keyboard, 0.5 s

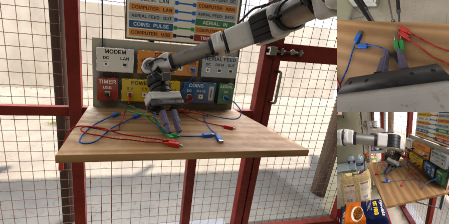R 30 212 597, 35 72 -60, -86 -1 -51, 23. Base. Camera 231, 2 26 97, 100 -7 0

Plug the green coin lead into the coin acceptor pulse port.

> d1 f3 s1 x1
